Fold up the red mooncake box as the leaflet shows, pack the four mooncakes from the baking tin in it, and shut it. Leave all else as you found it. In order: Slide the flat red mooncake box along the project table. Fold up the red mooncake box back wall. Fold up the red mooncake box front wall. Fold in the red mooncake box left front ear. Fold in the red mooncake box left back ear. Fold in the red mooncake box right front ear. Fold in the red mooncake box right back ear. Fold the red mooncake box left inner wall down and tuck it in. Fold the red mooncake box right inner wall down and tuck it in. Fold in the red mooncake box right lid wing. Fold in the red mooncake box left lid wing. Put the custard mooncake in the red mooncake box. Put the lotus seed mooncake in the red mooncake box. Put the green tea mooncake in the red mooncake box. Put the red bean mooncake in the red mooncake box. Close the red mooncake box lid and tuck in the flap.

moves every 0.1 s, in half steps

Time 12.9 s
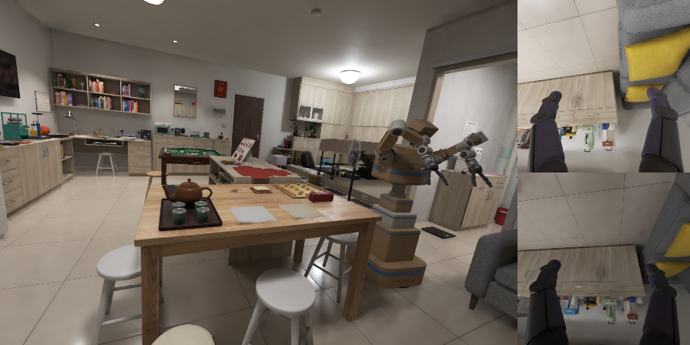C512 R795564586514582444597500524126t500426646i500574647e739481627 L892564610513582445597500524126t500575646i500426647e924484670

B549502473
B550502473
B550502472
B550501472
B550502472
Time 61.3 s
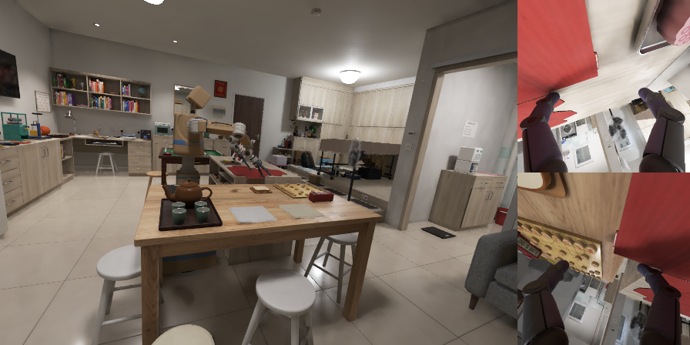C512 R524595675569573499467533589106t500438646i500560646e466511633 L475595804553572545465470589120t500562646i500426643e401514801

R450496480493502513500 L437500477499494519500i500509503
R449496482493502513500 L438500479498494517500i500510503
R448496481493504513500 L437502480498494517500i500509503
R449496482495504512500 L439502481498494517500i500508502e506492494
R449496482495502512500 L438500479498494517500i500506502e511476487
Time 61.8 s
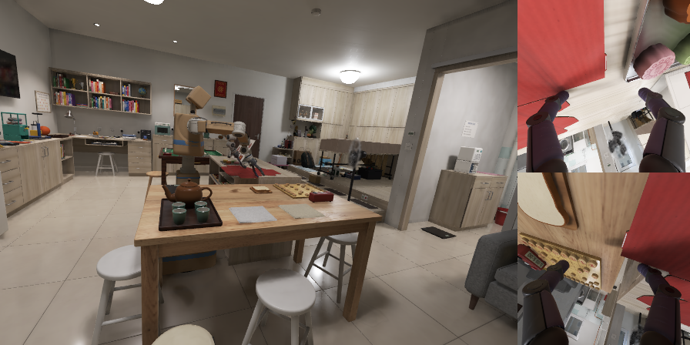C512 R511595671560580494465533588106t500438646i500561646e466509630 L460595799541579544464469588106t500561646i500439647e400512802

R451498481495502512500 L440500478498494517500i500504501e514468481
R454496482495504512500 L440500478496494518500e513464479
R458496486495504512500e500496504 L446500482497494515500e510470481
R466496489496502509500e498486508 L459500488499496510500i500499500e507478484
R472498490497502506500e499484507 L468500492500498509500i500498500e506488485
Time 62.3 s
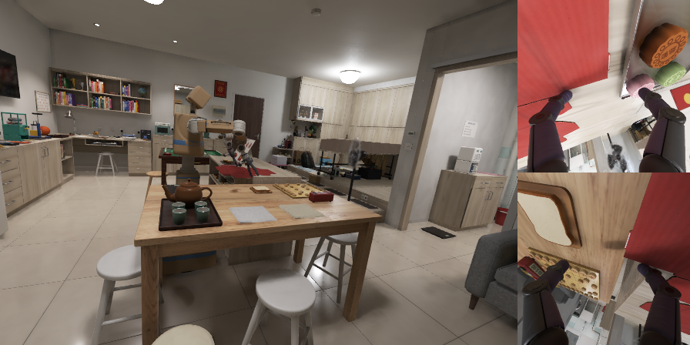C512 R501595667553585490464533587106t500438646i500561646e466507630 L448595794532584543463469588102t500561646i500443647e402504798

R476496493498502505500e499486507 L473500492500498509500i500497499e505488488
R484496495497500504500e500490509 L478500494499498507500i500496499e504492491
R491498496 L486502496
Li500495499
Li500494499
hold
R496498497 L494500497i500493499
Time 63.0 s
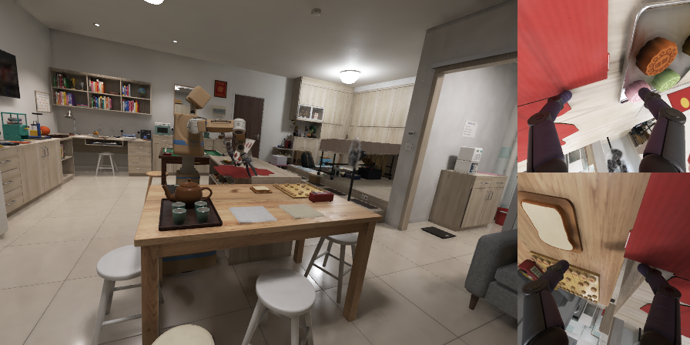C512 R498595666551586489464533587106t500438646i500561646e466504631 L445595793528586543463468587103t500561646i500442647e403501797

R496498493 L492500490e507496487
R497496490 L492500486501500502500i500492499e510492481
R496496489 L491500484e511490478
R496498489 L491500484i500491499
R496498489 L491502484
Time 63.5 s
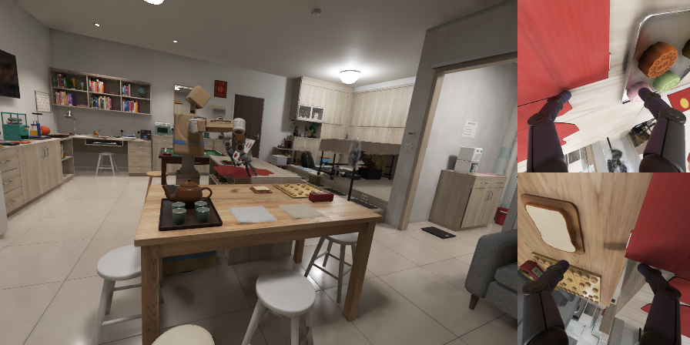C512 R498595663551585489464533587106t500438646i500561646e466504629 L444594791528586543463468587104t500561646i500441647e404499794

R495498491 L493502488501500502500i500491499
L493502492
hold
Li500490498
R498496501 Li500489498
R500478500500498500500 L499488498
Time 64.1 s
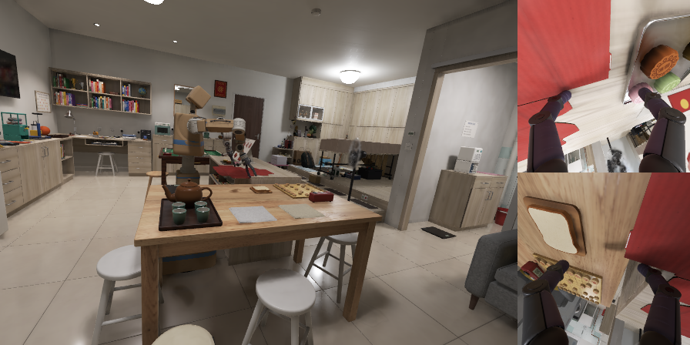C512 R498595662551586489464533587106t500438646i500561646e466504628 L444594789528586543462469587104t500561646i500441647e405499793

R505450502503498501500t500502500i500498500e494460494 L502464499t500499500i500491498e498470492
R506444494510496506500t500504500i500495501e490450465 L502452487498504501500t500496501i500505501e495458491
R502456483520494512500t500509501i500487502 L497458465494508501500t500490501i500519502
R501472477529490516500t500504500i500496500 L493472442489510501500t500484501i500529502
R502484474534488516500i500495500 L492484427487514501500t500501500i500502500e504476477
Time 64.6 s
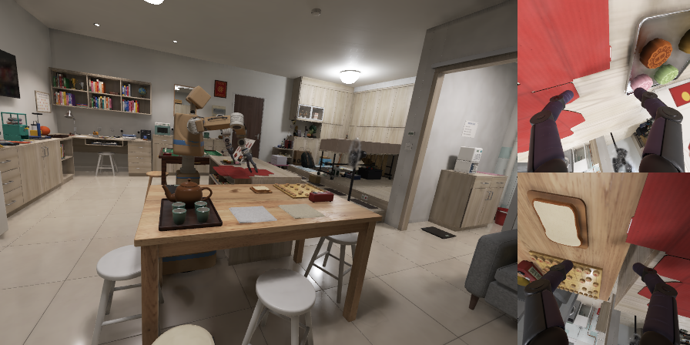C512 R499585660545589502458519589091t500445647i500552648e462496612 L444586782529588538467472590086t500552647i500449648e404492791

R502490474534488516500t500508500i500487500 L489492417485516502500t500496500i500506500e506474469
R500494475534488516500t500501500i500499500 L487496411482516501500t500506499i500491498
R498494476534488516500t500502499i500500499 L486500409480516502500
R500494475534486516500t500499500i500497499 L486502409480518502500t500502499i500496499
R500494475532486517500t500508500i500484498 L486502409482518501500
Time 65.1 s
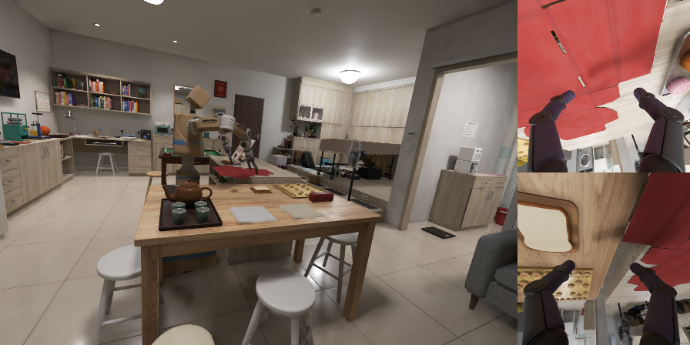C512 R499584654530589534448485584084t500448646i500548647e451503586 L442586759532593520481486597091t500554646i500447647e405489785

R501496477532488517500t500505500i500498500 L486502409482518501500t500497500i500501500
R498496476535488517500t500505500i500501500 L486500409480518502500t500498500i500502500e510508476
R500496475534488516500t500502500i500504501 L486500409480516502500t500497500i500501500
R498496476532488517500t500502500i500499500 L486500409482516501500t500497500i500504500
R499496478532488517500t500503500i500497500 L486502407482518501500t500491500i500514500
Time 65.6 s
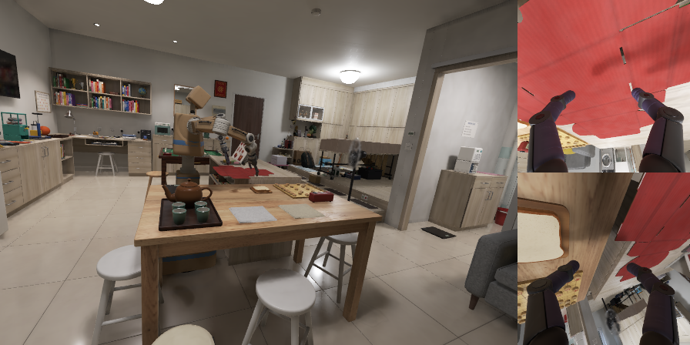C512 R499583648512578561444454569072t500455646i500543647e444508578 L438587734533594500497501600086t500551646i500448647e408491778

R499496478534488516500t500504500i500495500 L486502409480518502500t500498500i500506500
R499496478534488516500t500504500i500495500 L487502411479518500500t500488500i500519499
R499496478532488517500t500505500i500495500 L487500407479518500500t500503500i500501500e511522474
R499496478532488517500t500505500i500495500 L488500408482518501500t500504500i500498500e510522469
R499496478535488517500t500505500i500495500 L487500407482518501500t500503500e509522467
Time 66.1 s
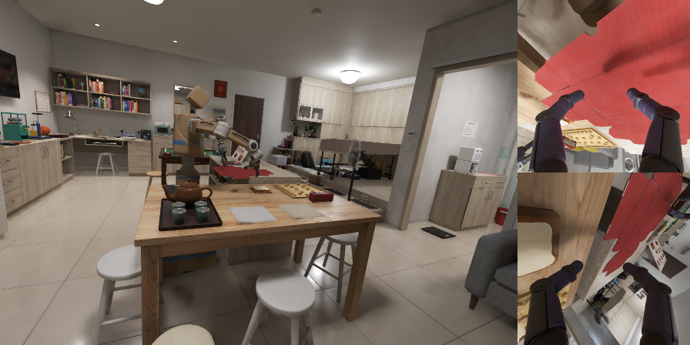C512 R499583643496560580445431548061t500460646i500537647e447514581 L436588712531593481511516598065t500544646i500462647e411496771

R499496478535488517500t500505500 L486502409480516502500e509526470
R496496484526490513500t500504499i500494499 L487500432484512500500i500498500
Rt500510498i500485497 L493498470
Rt500501500i500501500 L497498495497502499500
Ri500504501
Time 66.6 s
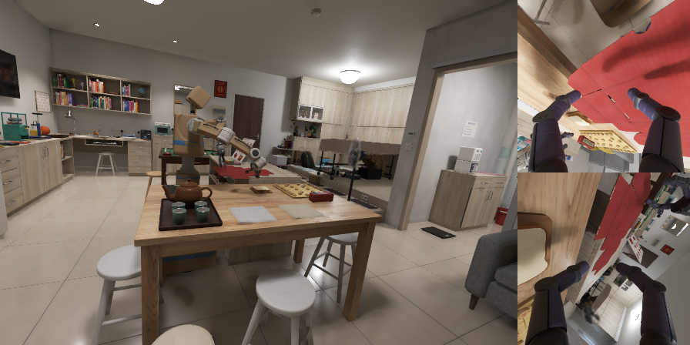C512 R499582639484541590450418529039t500470645i500526645e451521587 L434588695527591468521527594073t500545646i500456647e412500766

hold
hold
hold
hold
R495494503 L496496505
hold
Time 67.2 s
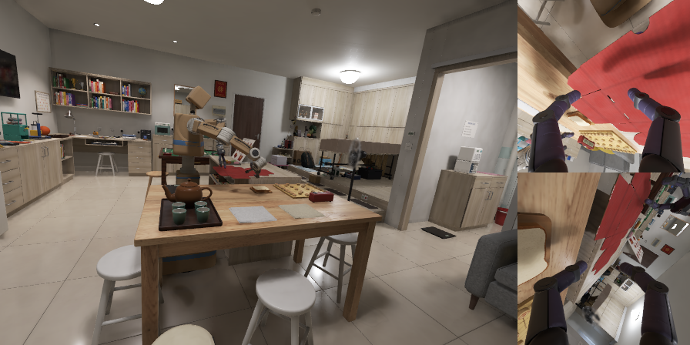C512 R499582639484541590450418529050t500466646i500533647e451521587 L434588695527591468521527594073t500545646i500456647e412500767

hold
L498498501
hold
B500500501
B499500510
B498500525
B498500542
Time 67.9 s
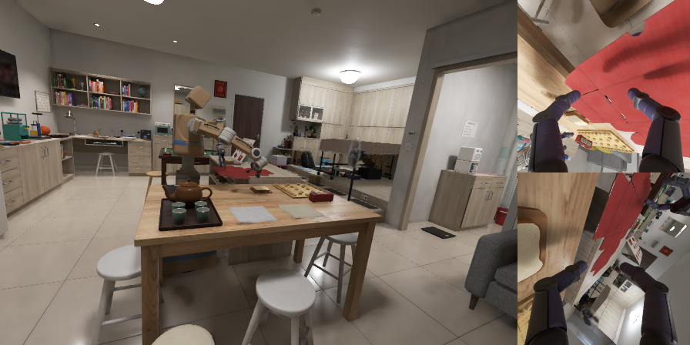C512 R501582644481541589450418527050t500466646i500533647e454521590 L433588697528591469518527595073t500545646i500456647e409500768

B497499555
B496499565
B495499570
B496500569
B496500566
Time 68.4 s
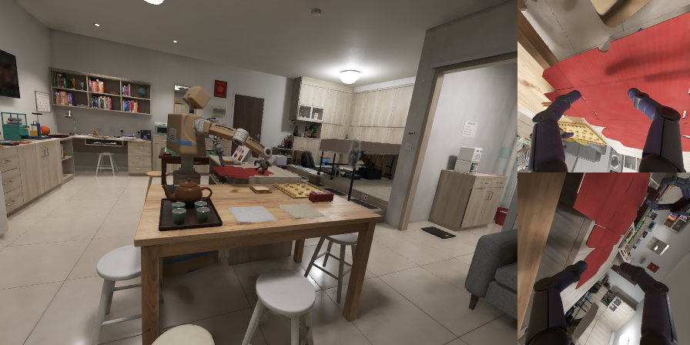C512 R506582672463541584445418516050t500466646i500533647e474521613 L429588711534591475498527596073t500545646i500456647e389500776

B497500555
B497499541
B498500525
hold
hold
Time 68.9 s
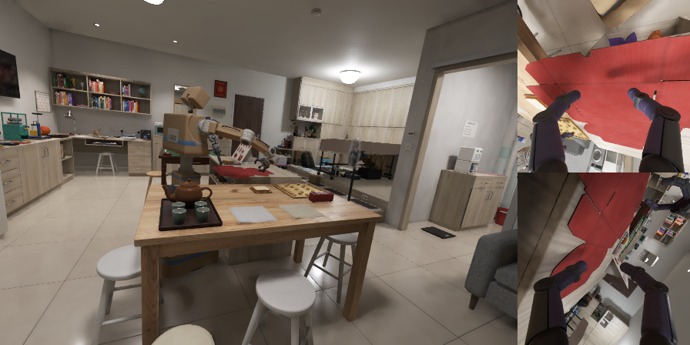C512 R506582694451541577443418507050t500466646i500533647e482521628 L424588721538591481483527595073t500545646i500456647e377500779

hold
hold
R499506498 L501518493
R504516495 L505538488
R507520496 L501538490
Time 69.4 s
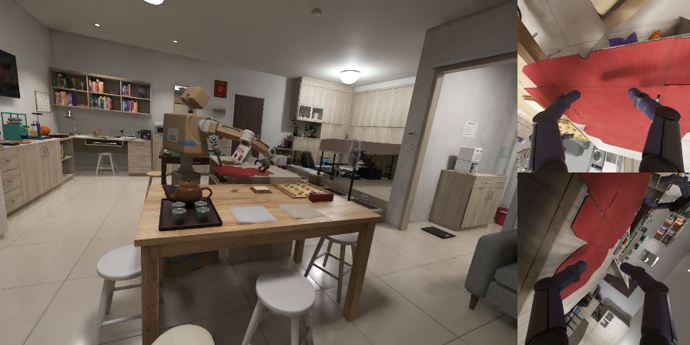C512 R506583694451541577443418508050t500466646i500533647e482523629 L425591720537591481483527595073t500545646i500456647e378503777

R504520498t500501500i500499500 L498528496
R484512513500498500500 L496522502
R466504533499496503500i500498500 L497518499
R457500542497496504500i500499500 L497512499
R457500542497496504500t500501500i500498500
